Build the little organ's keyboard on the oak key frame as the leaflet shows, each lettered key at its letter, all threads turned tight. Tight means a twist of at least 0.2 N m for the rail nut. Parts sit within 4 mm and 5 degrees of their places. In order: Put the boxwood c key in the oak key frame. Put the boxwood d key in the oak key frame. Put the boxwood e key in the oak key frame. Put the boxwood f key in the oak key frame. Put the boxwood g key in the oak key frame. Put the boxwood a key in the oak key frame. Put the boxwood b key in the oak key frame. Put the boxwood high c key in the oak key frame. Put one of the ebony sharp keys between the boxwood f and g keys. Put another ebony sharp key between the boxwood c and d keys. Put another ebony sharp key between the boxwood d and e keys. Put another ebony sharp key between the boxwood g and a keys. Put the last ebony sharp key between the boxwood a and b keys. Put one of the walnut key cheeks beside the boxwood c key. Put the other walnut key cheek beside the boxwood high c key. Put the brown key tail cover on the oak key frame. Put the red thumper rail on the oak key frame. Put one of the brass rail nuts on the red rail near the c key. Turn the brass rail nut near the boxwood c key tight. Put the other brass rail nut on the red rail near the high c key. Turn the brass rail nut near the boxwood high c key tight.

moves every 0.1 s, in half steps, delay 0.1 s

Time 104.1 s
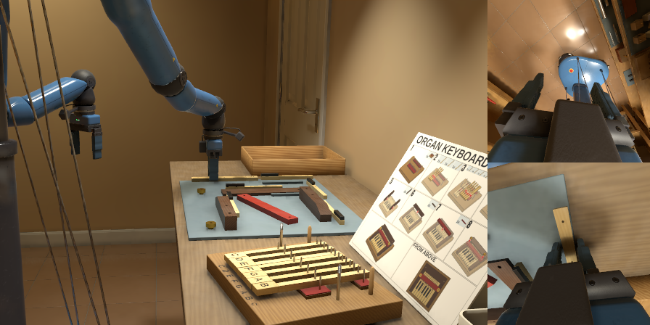C512 R480607680500600500484500599031e453521610 L380587666500600500582500443094e335546602

hold
hold
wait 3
R500480500
R501456498500502500500
R503430492500504500500
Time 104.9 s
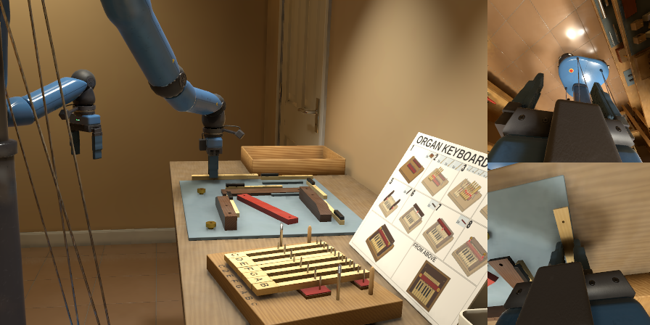C512 R480604680500600500484500599021e453522609 L380588666500600500582500443094e336546602

R508410481500508500500
R522412454500520500500
R535428425499532502500
R545456402499538502500
R552478390497542501500
